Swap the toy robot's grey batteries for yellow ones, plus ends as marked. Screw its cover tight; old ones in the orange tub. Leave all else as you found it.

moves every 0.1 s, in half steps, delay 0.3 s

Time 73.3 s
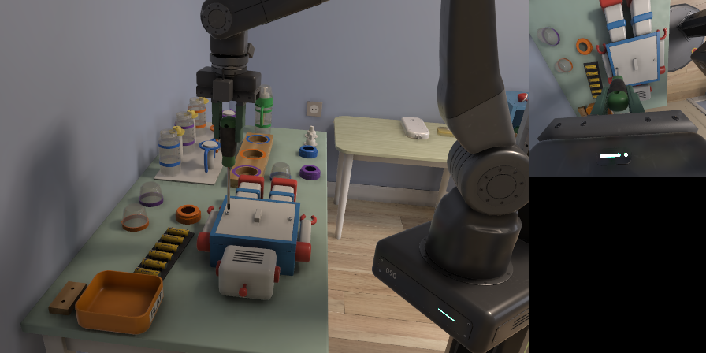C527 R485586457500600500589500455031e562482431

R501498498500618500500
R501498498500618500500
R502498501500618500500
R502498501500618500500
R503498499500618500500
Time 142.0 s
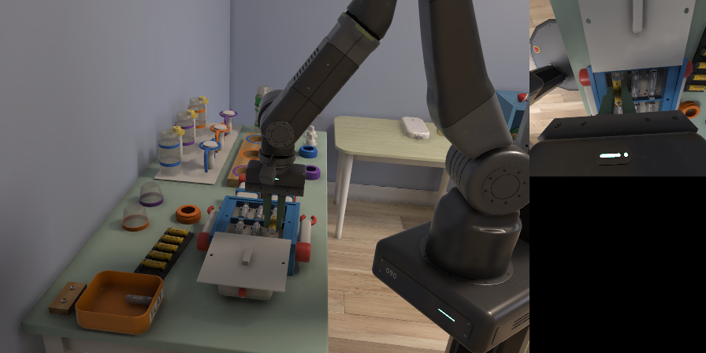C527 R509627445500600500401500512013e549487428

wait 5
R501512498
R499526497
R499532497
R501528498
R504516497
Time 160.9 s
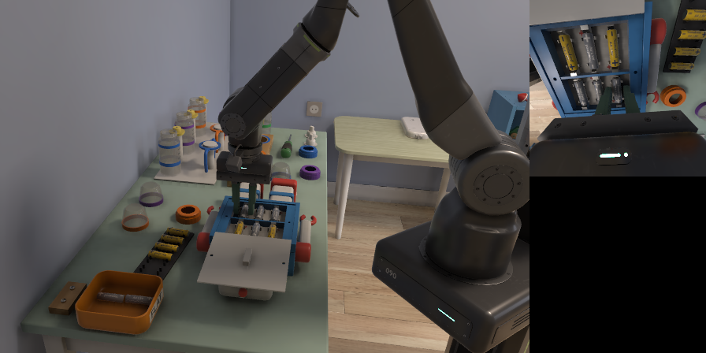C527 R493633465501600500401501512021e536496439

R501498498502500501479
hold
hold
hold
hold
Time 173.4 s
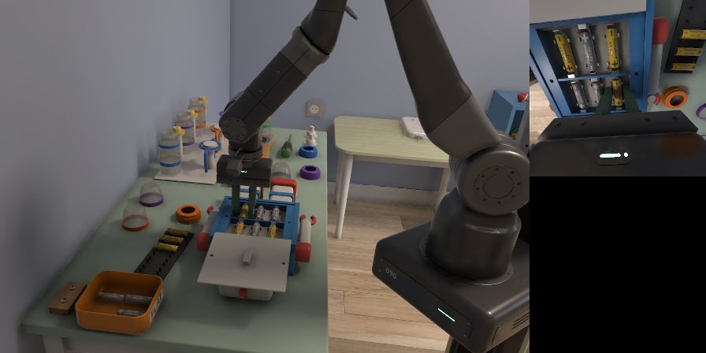C527 R493634465500600500401500512021e536496439

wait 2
R507466499
R517438498
R539454495
R553490494
R539504495
hold
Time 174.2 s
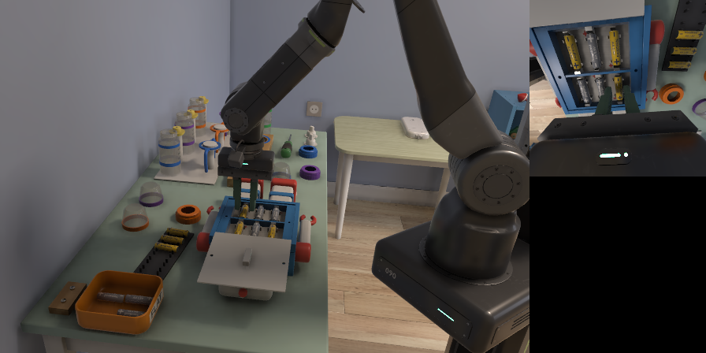C527 R496626464500600501401499512021e544491438

hold
hold
R503500499
hold
hold
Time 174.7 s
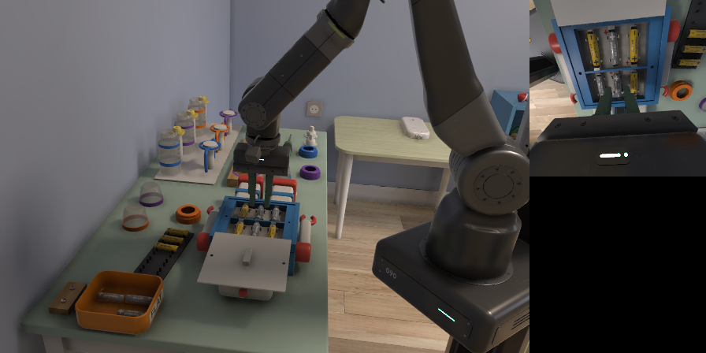C527 R502626464500600500401500512021e546490438

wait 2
R501514498499500502500
R501528498
R503532499
R503528499
R501516498
hold
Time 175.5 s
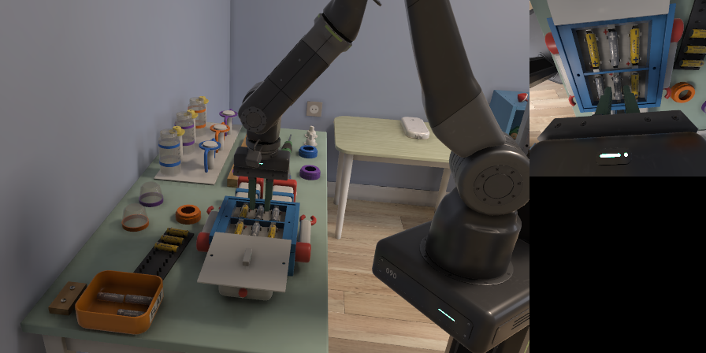C527 R502630464499600500401499512021e542492439

R503498499500498500500
hold
hold
R501500498500502500479
hold
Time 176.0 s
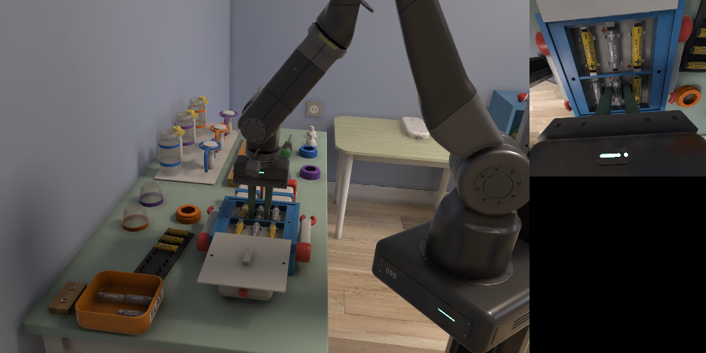C527 R502633464500600500401500511021e540493439

R501498498500500500500
hold
hold
hold
hold
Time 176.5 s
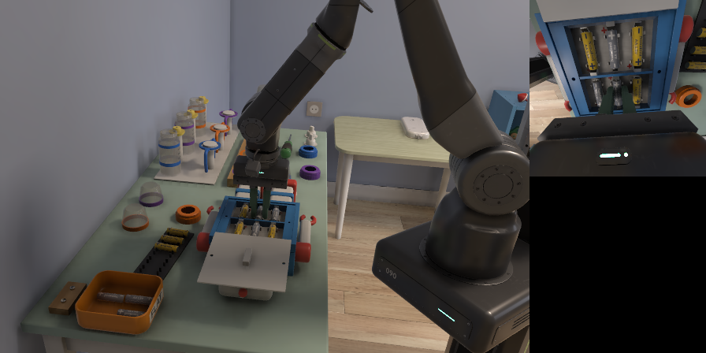C527 R502633464500600500401500511013e540494439

R503498499
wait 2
R503476499
R501454498500498500500
R492438489500492500500
R479440475500482500500
R452462450500462500500
R426486425500444500500
R415502413500436500500
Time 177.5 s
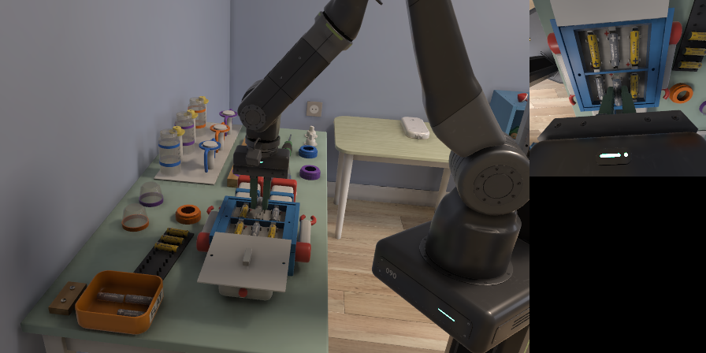C527 R501624462500600500400500507013e548488436

R414502410500434500500
R413500412499432502500
R413500412499432502500
R415502413497434501500
R415502413498434499500
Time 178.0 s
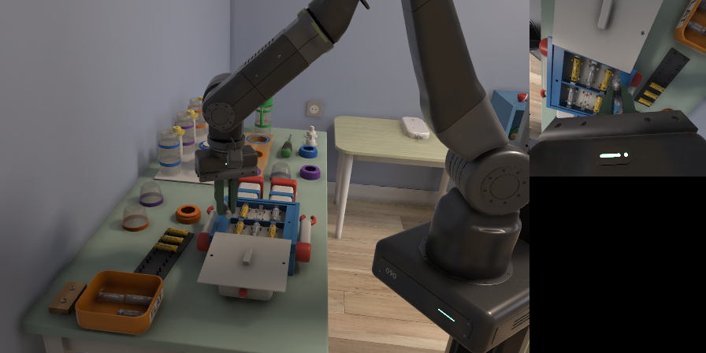C527 R480621442500600500410500455013e538494425

R415500413500432500500
R415502413499432502500
R419510417499438502500
R430522427499444502500
R452542450499462502500
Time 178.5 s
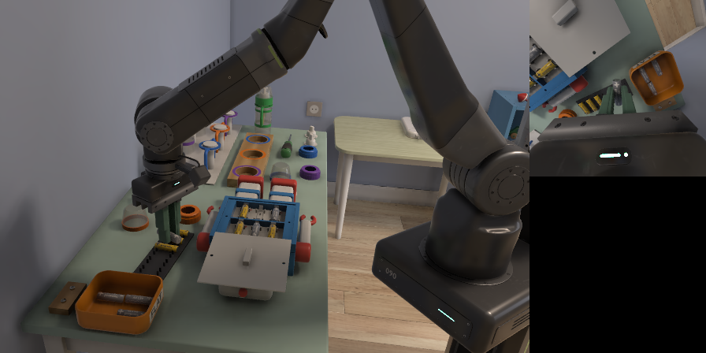C527 R457622418501600500454500411013e526505413

R475556474499480502500
R491540491499492502500
hold
hold
hold
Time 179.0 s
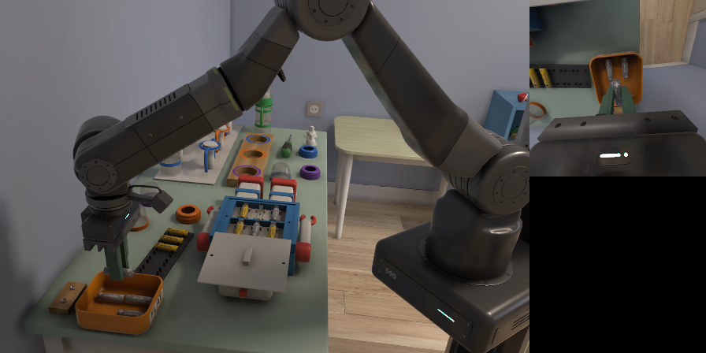C527 R443632405501600500489500401013e516517406

hold
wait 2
R484514492
R466530482
R466544482
R479546489502500501500
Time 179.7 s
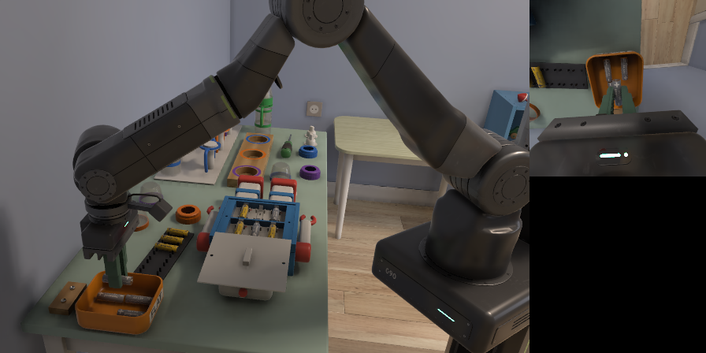C527 R442632405500600499489499401013e515518406

R491544495
R499538497
R503522499
hold
R502498501
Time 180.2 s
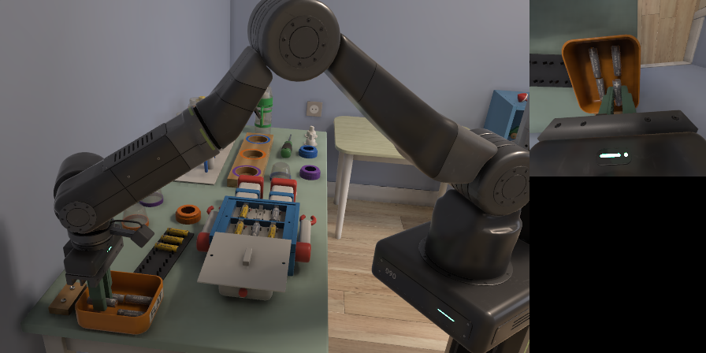C527 R436644401500600500489500401013e509529403

hold
hold
hold
R503498499500500500510
R503498499500500500507
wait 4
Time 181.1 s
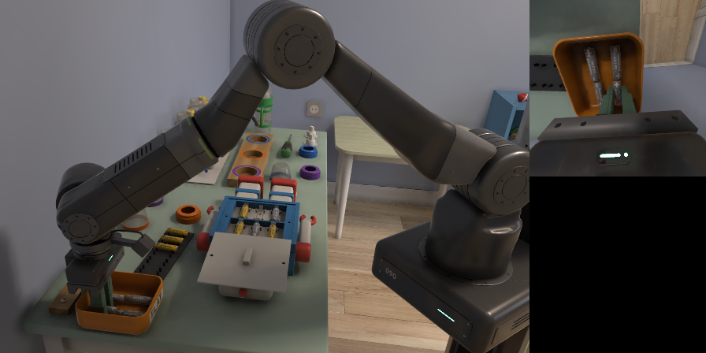C527 R436646401500600500489500401013e508529403

hold
hold
R502466501
R502434505
R511422531499504502500
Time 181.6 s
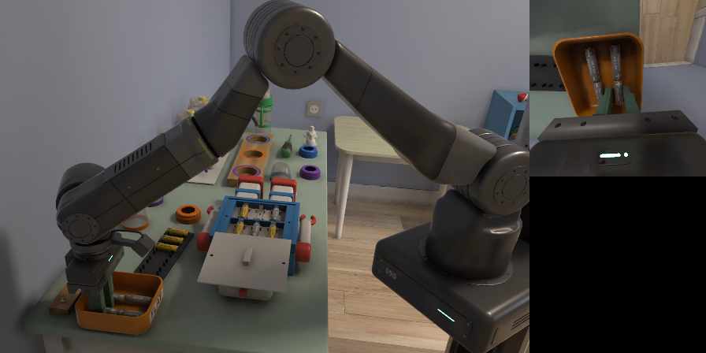C527 R436646401500600500489500401020e508529403

R523436564500506500500
R533462596500506500500
R537488614500508500500
R540502622500510500500
R540502622500508500500
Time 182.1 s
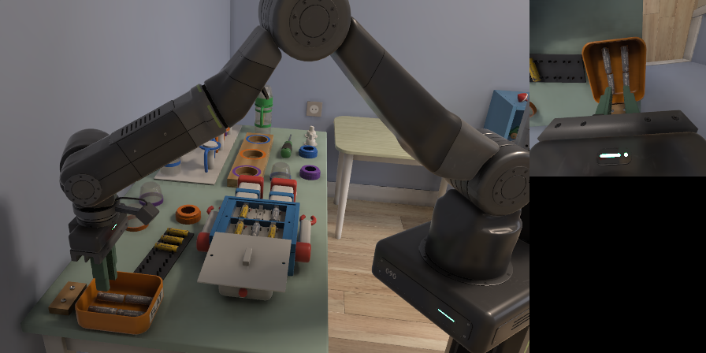C527 R439632411500600500486500401020e515517411

R538504617500508500500
R536510604501508498500
R525528569
R514542534502502501500
R508532511
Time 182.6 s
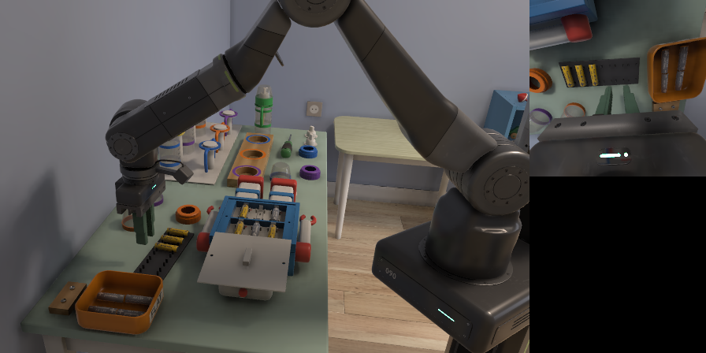C527 R449633442500600499478499402020e517513428

R504510502
hold
hold
hold
hold
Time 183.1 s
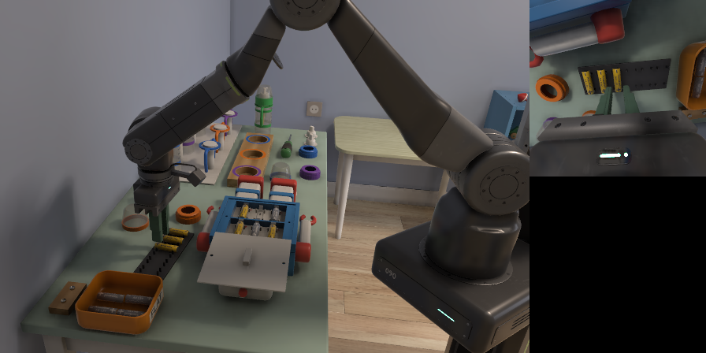C527 R451639450500600500477500403020e515516430

hold
R511514497
R518528496
R516534495
R511530497
R505518498
R503504499500500500500
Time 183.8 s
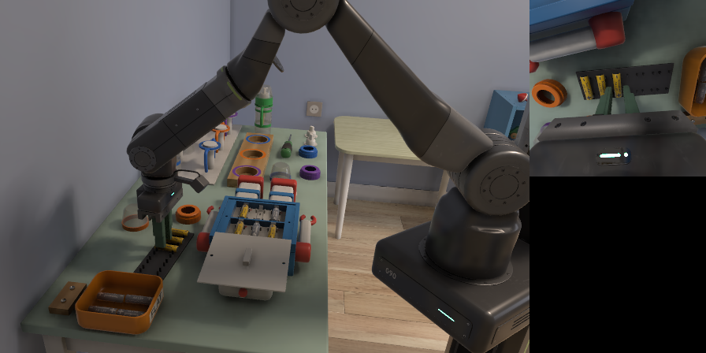C527 R453644449500600500477500403020e514517430

hold
hold
R503498499500500500480
hold
hold
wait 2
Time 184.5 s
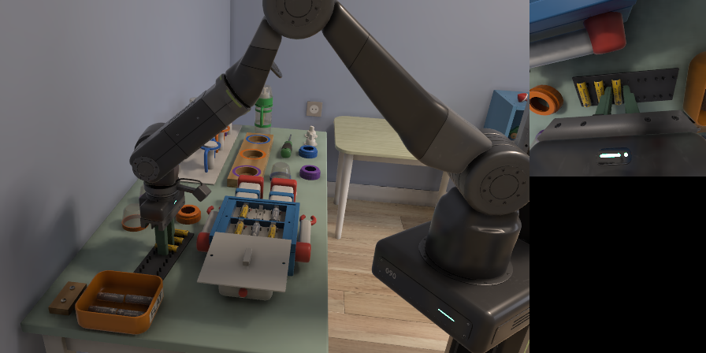C527 R454647449500600500477500403013e512519430

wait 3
R502466501
R504432500500498500500
R516402504500486500500
R534394509500470500500
R557414516500446500500
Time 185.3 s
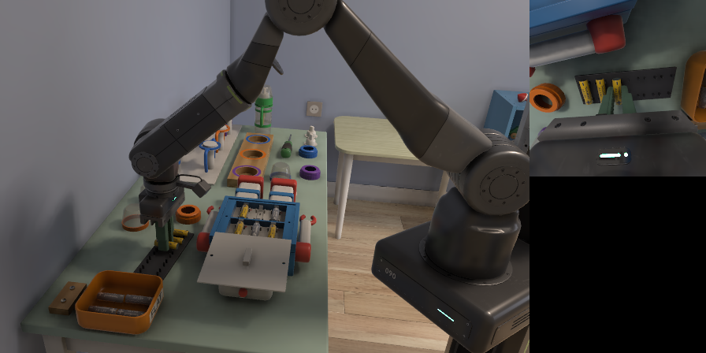C527 R454640449500600500477500403013e516514430

R576446524500426500500
R584474526500418500500
R585488524501418498500
R585494524501418498500
R584494526500416500500
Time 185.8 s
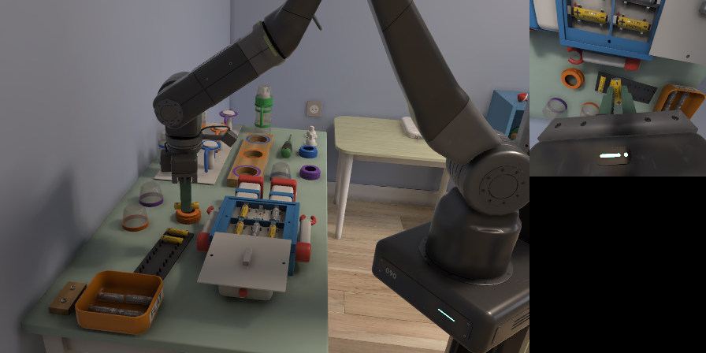C527 R469622454500600500529500404013e532498432

R584494526500416500500
R585496524502418501500
R579500521502422501500
R570506521501430498500
R549526514501450498500
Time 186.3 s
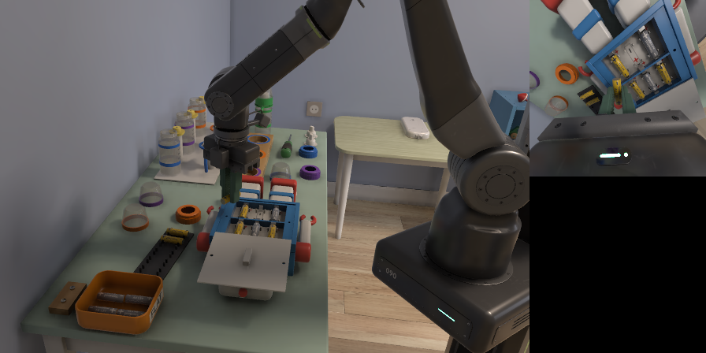C527 R491621460500600500587500451013e544490435

R528540508500470500500
R512532502
hold
hold
hold
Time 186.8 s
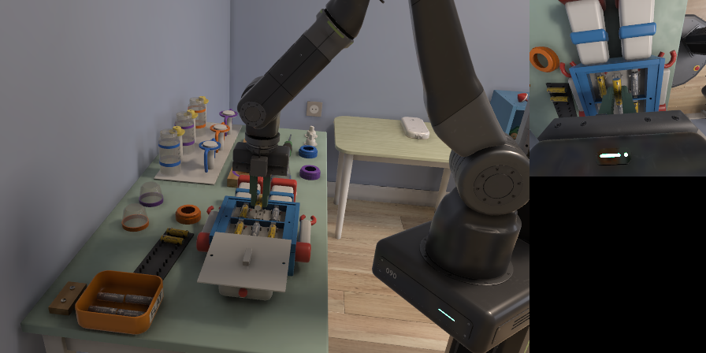C527 R502627464500600500599500488013e545490438

hold
hold
R501498498
hold
R500498500
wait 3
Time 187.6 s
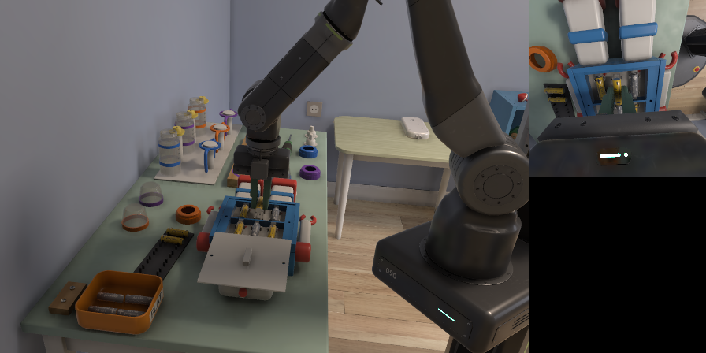C527 R502627464500600500599500488013e545490438

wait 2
R502508496500498500500
R504518497
R504522497
R503520499
R501520498
R500518500
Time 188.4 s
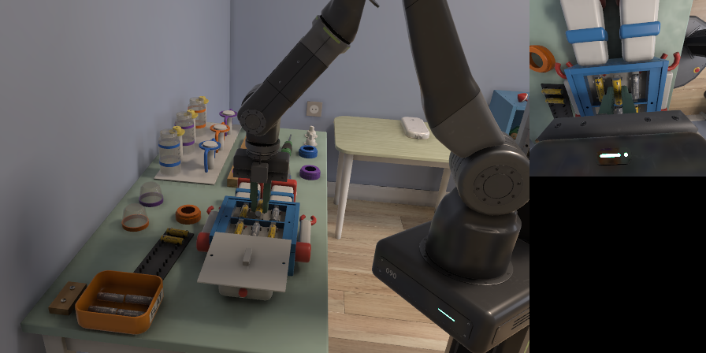C527 R502630464500600500599500489013e542492439

R503514499
hold
hold
R503502499500500500510
R503500499500500500508
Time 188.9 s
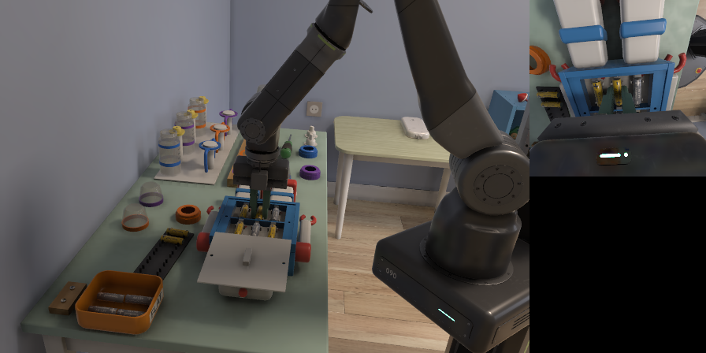C527 R502633464500600500599500489013e540494439

hold
hold
R501498498
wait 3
R508466497
R517440498
R539454495
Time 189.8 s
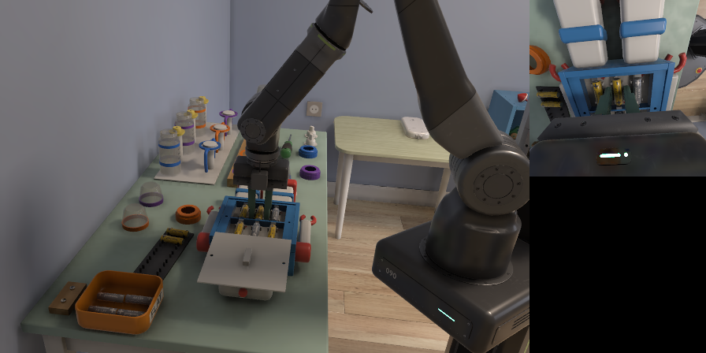C527 R502633464500600500599500489021e540494439

R553488494
R539504495
R515502497
hold
hold
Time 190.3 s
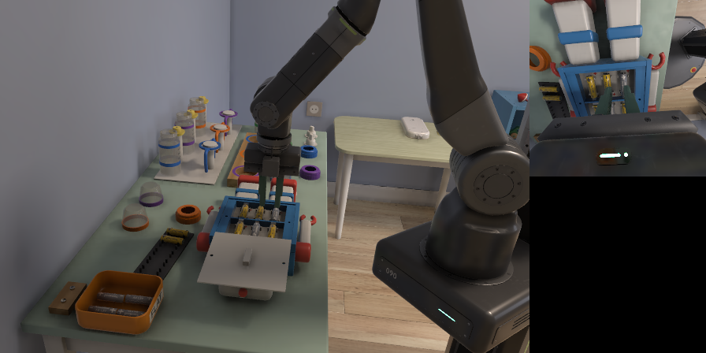C527 R510626463500600500599500489021e550487437

hold
hold
hold
R500514500
R500530500
R502536501
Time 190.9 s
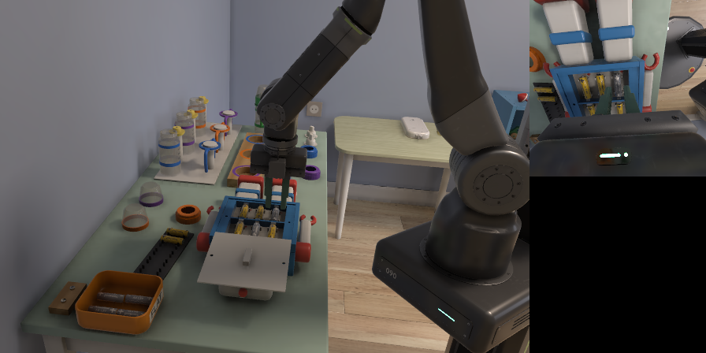C527 R510626463500600500599500489021e550487437

R503530499
R503516499
hold
hold
R501498498501500498479
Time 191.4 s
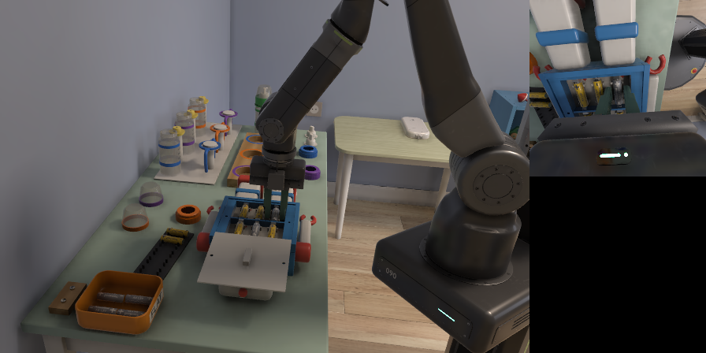C527 R510633463500600500599500489021e543491439

hold
R503500499500500500500
R503500499
hold
hold
hold
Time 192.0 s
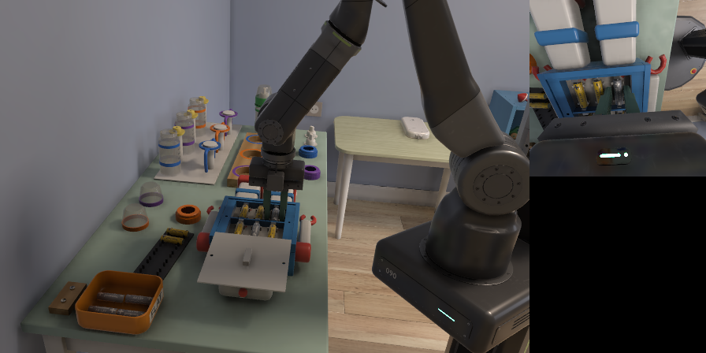C527 R510633463500600500599500489021e543491439

hold
hold
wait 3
R501476498
R499452497500502500500
R489436487500510500500
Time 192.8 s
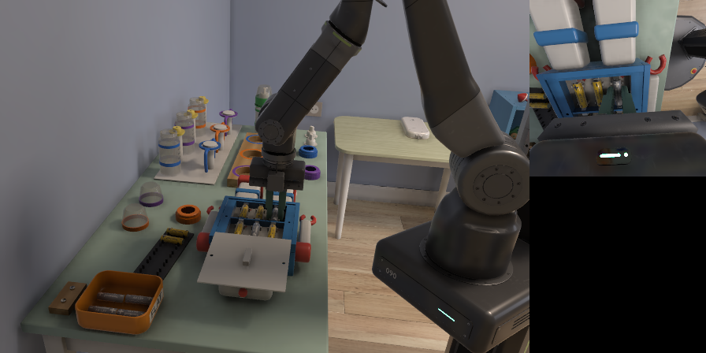C527 R510633463500600500599500489013e543491439

R472440472500520500500
R442464447500538500500
R416488427500556500500
R402502415500564500500
R400502414499566502500
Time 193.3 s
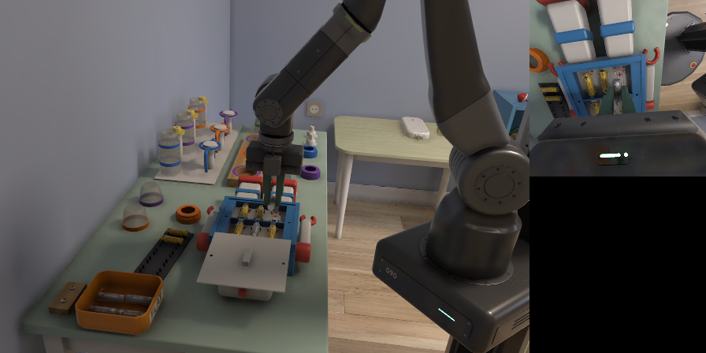C527 R506621459500600500598500478013e551486433

R403502413499568502500
R405502414499568502500
R404502416499566502500
R402500415499566502500
R402500415499566502500
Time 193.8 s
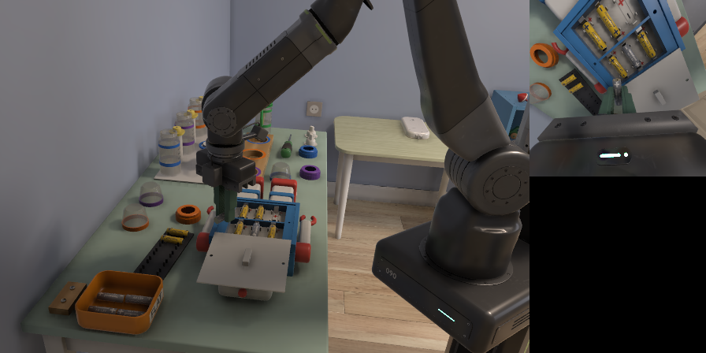C527 R480621437501600501568500427013e538494422

R404502416499566502500
R408510421497564501500
R418520428497558501500
R444542451500540500500
R472556472500522500500
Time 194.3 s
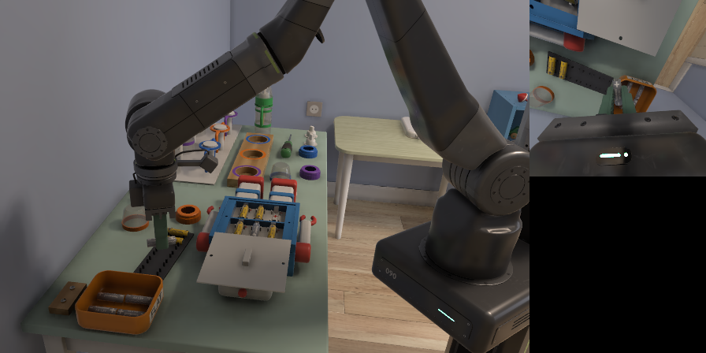C527 R454622414500600500515500401013e524507411

R489542490499510502500
hold
hold
hold
hold
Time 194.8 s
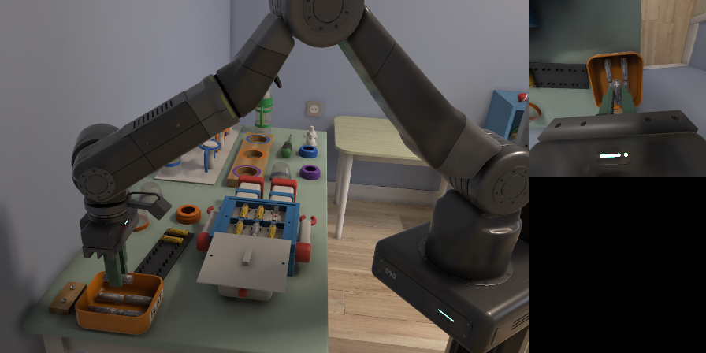C527 R443632405501600500488500401013e516517406

hold
hold
R504498500
hold
hold
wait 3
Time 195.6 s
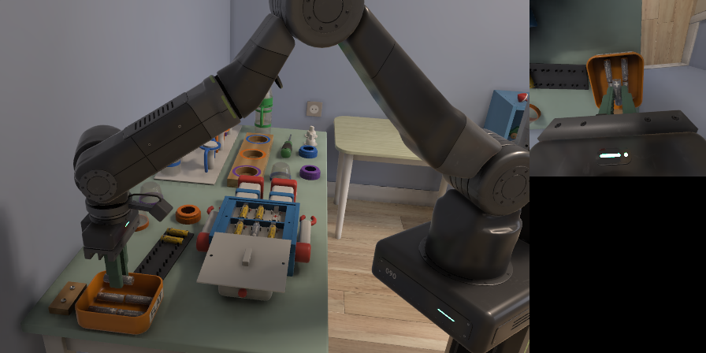C527 R443632405500600500488500401013e516517406

hold
R523518499
R540540496502500501500
R536550496
R520548497
R507530499
hold
R502498501
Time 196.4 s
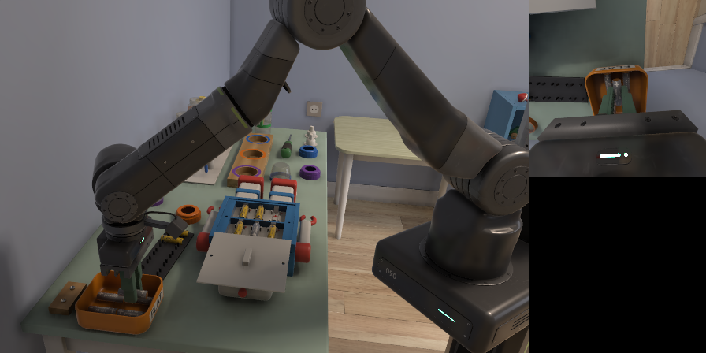C527 R449642404500600500488500401013e515518405

hold
R503498499499500502510
R503498499499500502507
R502498501500500500500
hold
hold
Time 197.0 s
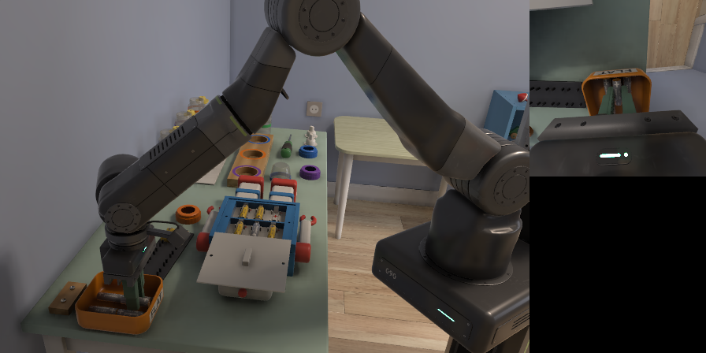C527 R449643404500600500488500401013e515519405

hold
hold
hold
R501466498
R502436505
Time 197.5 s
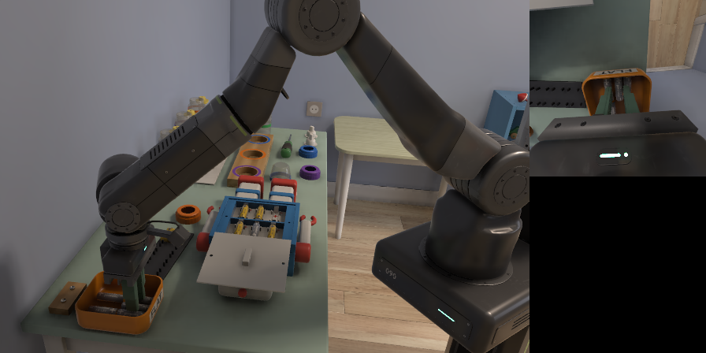C527 R449643404500600500488500401020e515519405

R505434543500502500500
R509458586500506500500
R508480615500508500500
R509492625500508500500
R510500627500508500500
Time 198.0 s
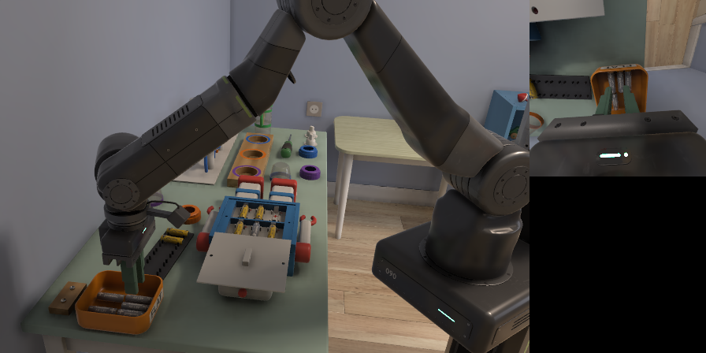C527 R450633410500600500487500401020e519512411

R510502627500508500500
R510506620502508501500
R510512607502508501500
R508528572
R504540536
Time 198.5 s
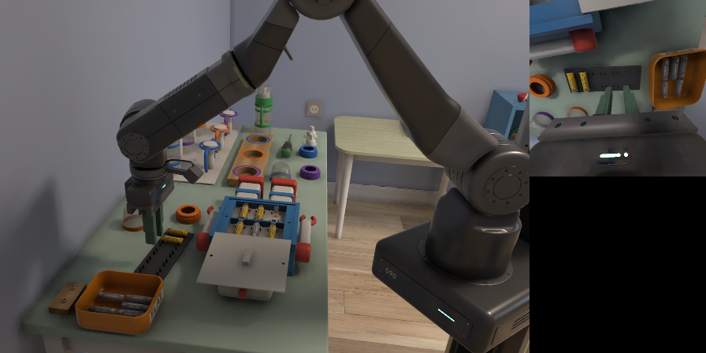C527 R451632443500600499480499402020e518511429

R502530510
hold
hold
hold
R502498501
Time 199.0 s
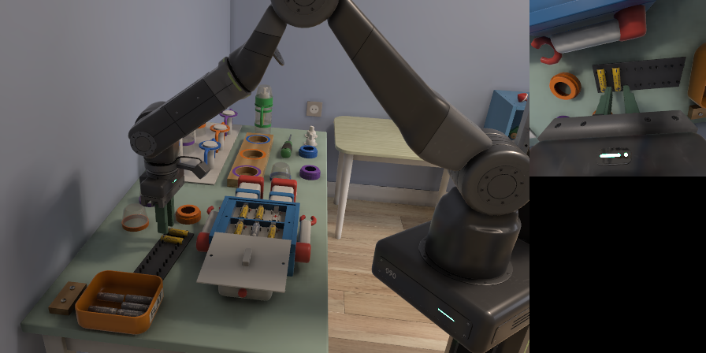C527 R452639457500600500477500403020e515515434

hold
hold
hold
R512512495500502500500
R519528494
R518534496
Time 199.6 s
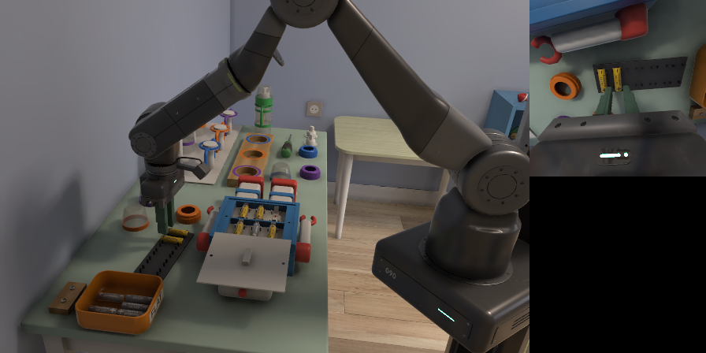C527 R452639457500600500477500403020e515515435

R513530498
R505518498
hold
R503498499
hold
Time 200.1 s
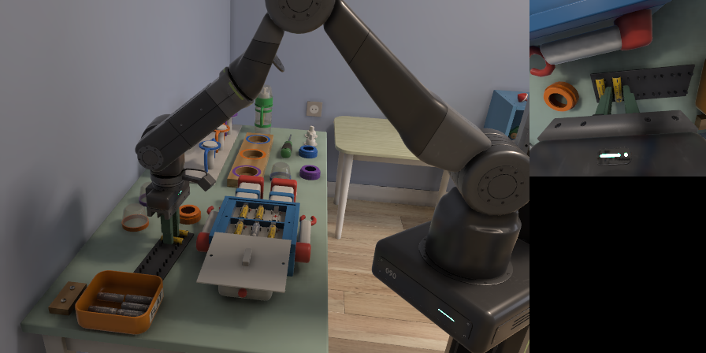C527 R455646456500600500476500403020e513518434

R503498499500500500480
hold
hold
hold
hold
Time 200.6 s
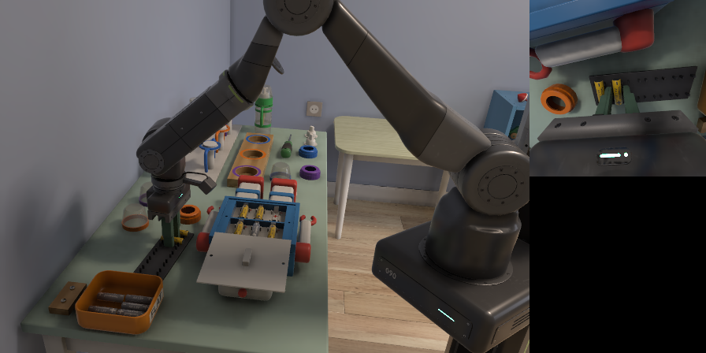C527 R455647456500600500476500403020e513518434

hold
R502470501
R504440500500502500500
R513410500500508500500
R526402502500518500500
R554412505500538500500
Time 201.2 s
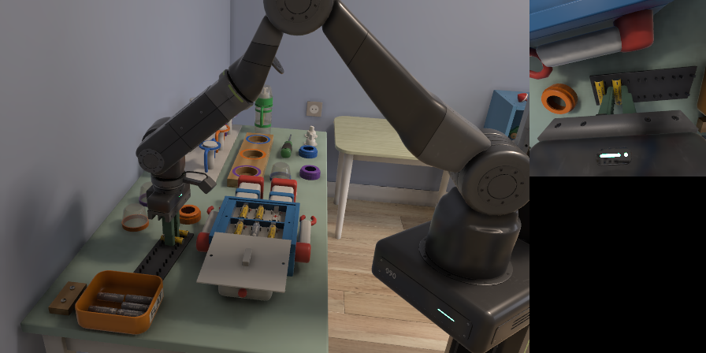C527 R455643456500600500476500403013e516515434

R581438509500560500500
R598464511500572500500
R602484512498576499500
R603494511499576497500
R603494511501576498500
